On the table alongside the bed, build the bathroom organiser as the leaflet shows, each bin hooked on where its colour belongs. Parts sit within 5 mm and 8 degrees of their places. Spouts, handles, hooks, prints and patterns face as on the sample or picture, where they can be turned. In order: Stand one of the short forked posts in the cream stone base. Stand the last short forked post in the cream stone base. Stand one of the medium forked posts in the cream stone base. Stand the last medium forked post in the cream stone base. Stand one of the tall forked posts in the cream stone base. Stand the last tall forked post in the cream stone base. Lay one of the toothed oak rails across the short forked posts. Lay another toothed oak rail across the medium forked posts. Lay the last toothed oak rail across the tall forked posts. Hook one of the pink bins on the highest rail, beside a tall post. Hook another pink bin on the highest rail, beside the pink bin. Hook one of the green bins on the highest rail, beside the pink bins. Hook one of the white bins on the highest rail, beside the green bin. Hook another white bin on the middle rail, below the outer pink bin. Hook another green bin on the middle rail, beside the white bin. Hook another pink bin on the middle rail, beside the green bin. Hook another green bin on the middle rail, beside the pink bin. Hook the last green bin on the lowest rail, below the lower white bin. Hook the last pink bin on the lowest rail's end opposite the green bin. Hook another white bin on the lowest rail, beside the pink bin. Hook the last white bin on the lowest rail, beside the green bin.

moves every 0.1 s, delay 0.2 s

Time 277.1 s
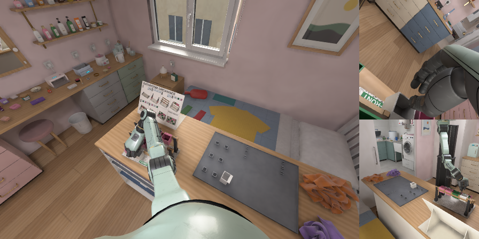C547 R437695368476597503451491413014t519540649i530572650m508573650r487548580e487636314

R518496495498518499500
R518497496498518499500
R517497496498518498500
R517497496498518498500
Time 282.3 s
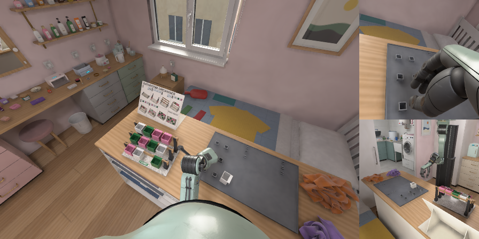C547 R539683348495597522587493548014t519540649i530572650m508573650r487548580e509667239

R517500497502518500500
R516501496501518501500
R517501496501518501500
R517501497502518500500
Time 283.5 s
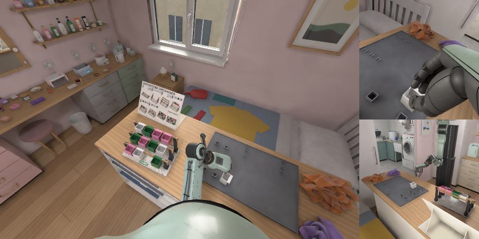C547 R563685344516595527594495466014t519540649i530572650m508573650r487548580e511666255

R516513497501517499500
R514524498501516499500
R512535499501513499500
R506536499501507500500
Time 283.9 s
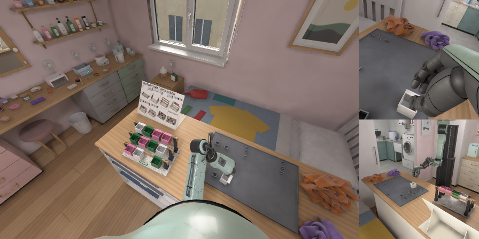C547 R570690342524594524581494441014t519540649i530572650m508573650r487548580e513665262

R501531499
R500521499500500500500
R500513499
R499506500
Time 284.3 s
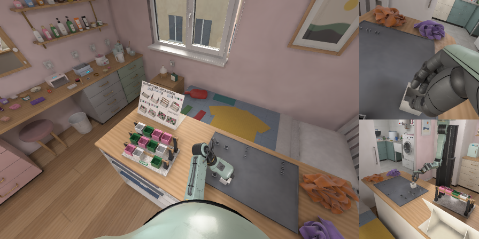C547 R573705342526594522575494434014t519540649i530572650m508573650r487548580e514665263

hold
hold
R500500500
R500501500
R501509500
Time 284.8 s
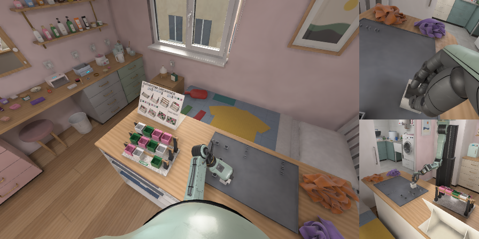C547 R573707342527594522575494434014t519540649i530572650m508573650r487548580e513665263

R501518500
R500520500
R500517500t500502500i500497500m500497500
R500514500t500505500i500494500m500494500
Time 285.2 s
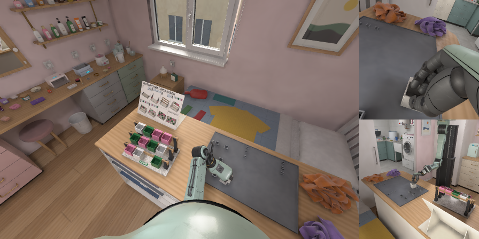C547 R573711342526594522575494434014t519540649i530572650m508573650r487548580e514665263

R500510500t500505500i500494500m500494500
R500505500t500505500i500493500m500494500
Rt500505500i500494500m500494500
Rt500505500i500496499m500495499
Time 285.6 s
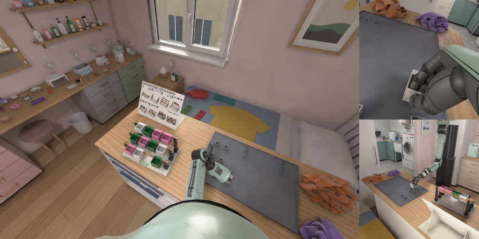C547 R573718342527594522575494434005t519544649i531567650m508568650r487548580e514665263

Rt500504498m499498498
Rt501509496i499496498m499496497r500500497
Rt502514494i498493497m499494496r500500496
R500498500
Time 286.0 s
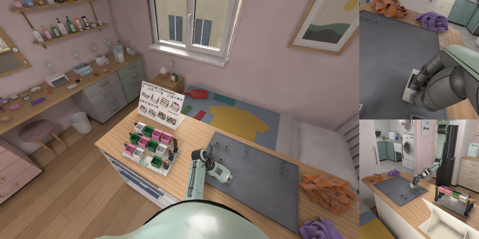C547 R573718342526594522575494434000t519545649i531564651m509565651r487548580e514665263

R499490500i498493497r500500497
R495482500500498499500r500500497
R481478500500493500500r500500497
R466477500500487500500r500501497
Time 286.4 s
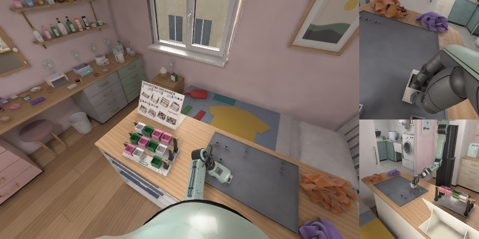C547 R573716342527594522575494434000t520547648i531563650m508564650r487549575e513665262

R458478499500484500500r500501497
R457480500500482500500
R457481500500482500500t501513496r500501497
R457481501500482500500
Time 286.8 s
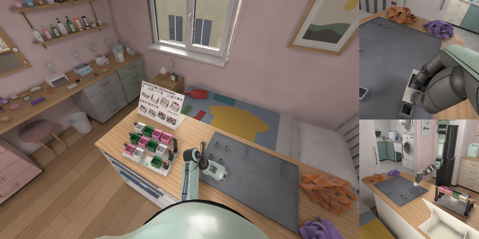C547 R560706342523594527585494448000t519547648i530563650m508564650r487549571e511666255

R458482501500482500500
R458483500500482500500r500501498
R458482500500482501500
R459482500500482501500
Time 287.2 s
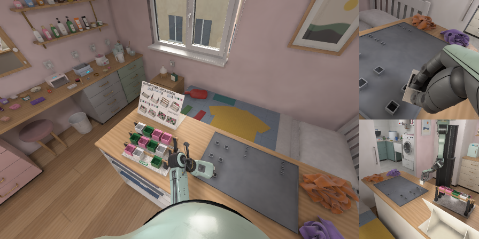C547 R541698343516594532596493473000t519547648i530563650m508564650r487550569e510667245

R460483501500482501500
R460484501500482501500
R460484502500482500500
R460484502500482500500
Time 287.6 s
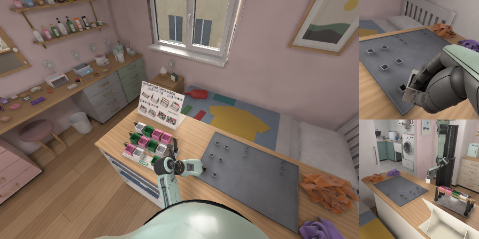C547 R522690343507594535600493499000t519547648i530563650m508564650r487551567e511667241

R461484502500482501500
R462484503500482501500
R461485503500481501500
R461486504500481501500
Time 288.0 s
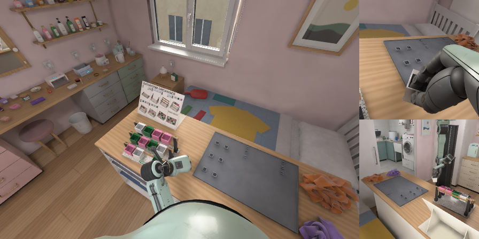C547 R504683344497594535596493525000t519547648i530563650m508564650r487551567e512667240

R462487504500482500500
R462488505500482500500
R462489506500482501500
R461491506500482501500
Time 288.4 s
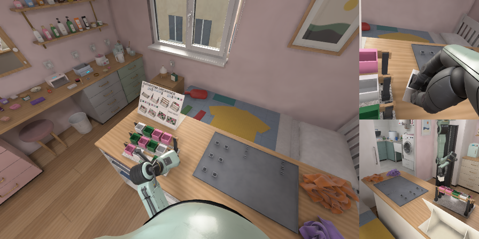C547 R487676345488594533586493551000t519547648i530563650m508564650r487551567e511667243

R461495507500482501500
R460500510500482501500
R461510513500483500500
R463522516500485500500
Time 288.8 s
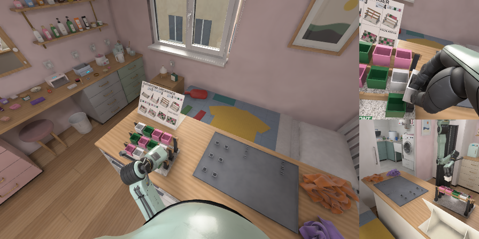C547 R469673347480594528569493572000t519547648i530563650m508564650r487551567e508667247

R470534517500490501500
R480542517500495501500
R488543516501498501500
R492539513501499501500
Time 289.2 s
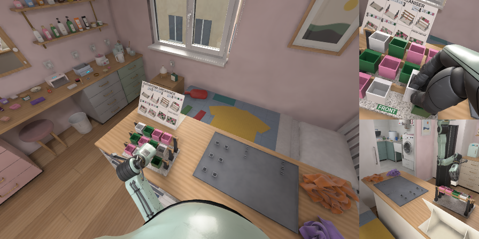C547 R454681354475594523552493585000t519547648i530563650m508564650r487551567e505666251

R497528507
R500516503
R501507500
hold
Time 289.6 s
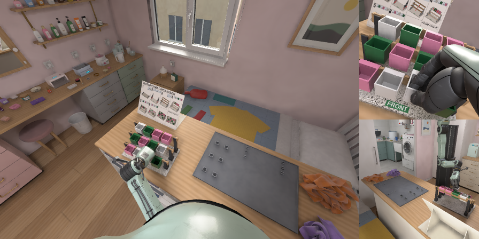C547 R449697359473594522550493586000t519547648i530563650m508564650r487551567e505666251

hold
hold
R501504503502500499500
R501507505503500499500
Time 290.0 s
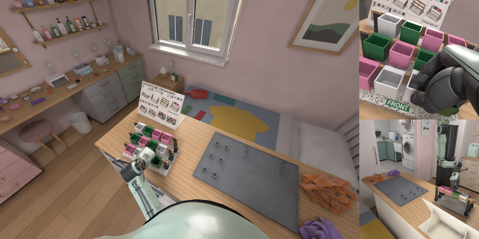C547 R449699359473594523550493586000t519547648i530563650m508564650r487551567e505666251

R501507506502500499500
R502506505
R502506503501500500500
R501507501
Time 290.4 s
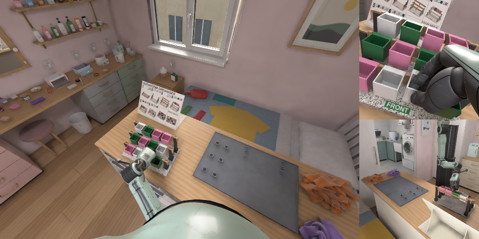C547 R450702361474593525550490586000t519547648i530563650m508564650r487551567e505666251

R500508500
R500508500
R500506500
R500504499
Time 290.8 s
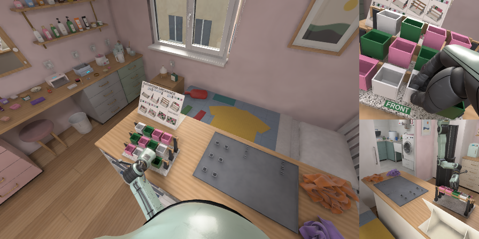C547 R450705362474593526550490586000t519547648i530563650m508564650r487551567e505666251

R500502499
hold
hold
Rt501507498i499496499m500497499
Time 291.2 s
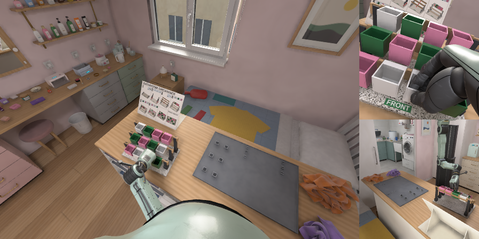C547 R450706361475593526550490586000t519547648i530563650m508564650r487551567e506666250

Rt500501500i500499500m500499500
Rt500499500i500501500m500501500
hold
Rt500499499i500501499m500501499
Ri500501500m500501500
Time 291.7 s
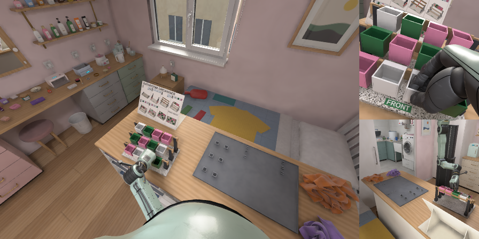C547 R450706361475593526550490586000t519545649i531564650m508565650r487551567e505666250

Rt500495500i500505500m500506500r500500501
Rt500494500i500507500m500507500r500498506
Rt500496501m500508500
Rt501499501m500507501r500499506
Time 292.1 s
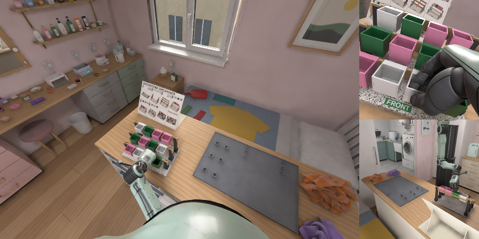C547 R450707361475593526550490586004t519543648i531566650m508567650r487551567e505666250

R501497501m500507501r500499507
R501492501m500506502r500499506
R501484501t500497500i500504500m500509502
R500477499t500493499i500507500m500512501r500500502
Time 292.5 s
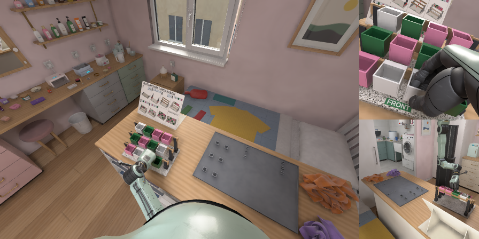C547 R450706361475593526550489586013t519539649i531572650m508572649r487549575e506666251

R496475492t500490500i500510500m500509500
R490477481t500489500i500511500m500507500
R487481474t500489500i500511500m500506500
R488484474t500489500i500511500m500508500
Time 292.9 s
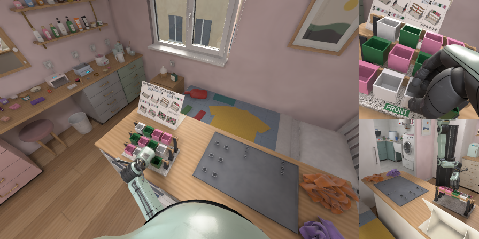C547 R449697360474593526550490586029t519534649i531579650m508584650r487548580e505666251

R491489480t500490500i500510500m500508500
R494494488t500493500i500506500
R497497494
hold
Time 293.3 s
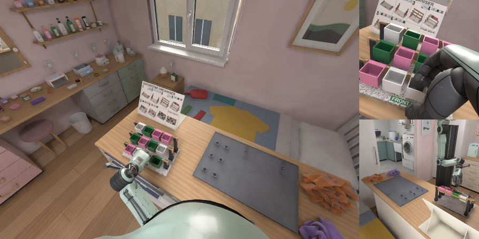C547 R444690350475593527550489586054t519520649i531593650m508593650r487548580e506667249

hold
R500500500
hold
hold
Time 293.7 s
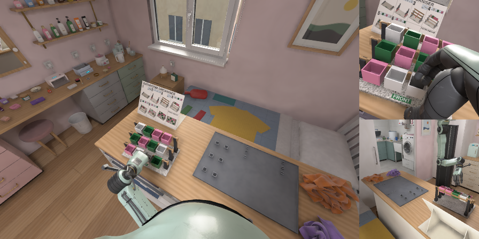C547 R444689348475593526550489586059t519517649i531595650m508595650r487548580e506667248

hold
hold
hold
hold
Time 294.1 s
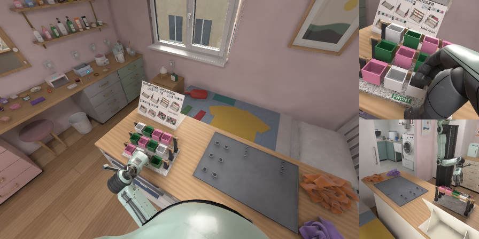C547 R444689348475593526550490586059t519517649i531595650m508595650r487548580e506667248

hold
hold
hold
hold
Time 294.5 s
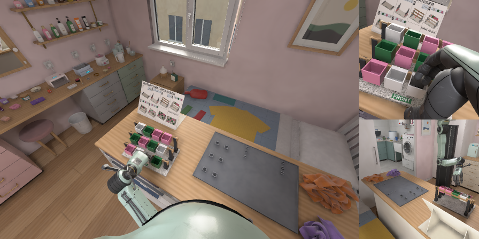C547 R444689348475593526550490586059t519517649i531595650m508595650r487548580e506667248

done
